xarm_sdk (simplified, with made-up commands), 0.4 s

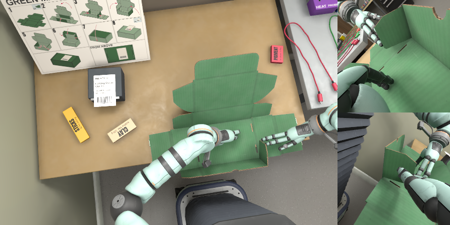R 377 -222 847, -24 7 -97, 9 99 4, 26, tips 47 87 62, 23 122 80, 4 129 86. L 422 -2 833, 1 -2 -100, -13 99 -2, 81, tips 14 5 103, 18 -89 104, 4 -89 105. Base. Camera 354 203 1810, 20 -3 -98, -15 -99 0
right.set_servo_cartesian([377.1, -221.9, 847.3, 177.4, -14.2, 175.3])
right.set_gripper_position(270)
right.move_thumb(46.8, 87.1, 62.2)
right.move_index(22.9, 121.6, 80.4)
right.move_middle(3.6, 129.0, 85.8)
left.set_servo_cartesian([421.6, -1.8, 833.4, -178.8, 0.2, -172.6])
left.set_gripper_position(850)
left.move_thumb(13.6, 5.4, 102.8)
left.move_index(17.8, -89.3, 104.2)
left.move_middle(3.7, -89.3, 105.2)
base.move(0.0, 0.0, 0.0)

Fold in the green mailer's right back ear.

right.set_servo_cartesian([432.7, -278.1, 851.8, 183.8, -5.7, 175.1])
right.set_gripper_position(267)
right.move_thumb(46.3, 87.3, 62.3)
right.move_index(23.0, 121.1, 81.0)
right.move_middle(3.3, 129.4, 85.5)
left.set_servo_cartesian([420.8, -0.3, 825.5, -180.2, -0.2, -172.6])
left.move_thumb(13.4, 5.5, 103.6)
left.move_index(17.8, -89.1, 104.3)
left.move_middle(4.0, -91.0, 106.1)
base.move(0.0, 0.1, 0.0)
